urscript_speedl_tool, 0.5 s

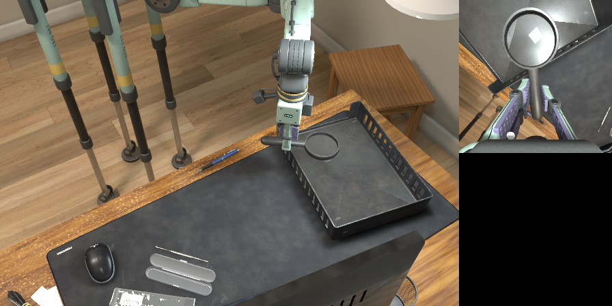R 114 837 755, 0 100 0, -22 0 -98, 21. Camera 972, -2 76 65, 100 3 0

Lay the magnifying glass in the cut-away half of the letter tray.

speedl(in_tool([0.125, -0.118, 0.020, 0.00, 0.00, -0.67]), a=5)
rq_move(255)
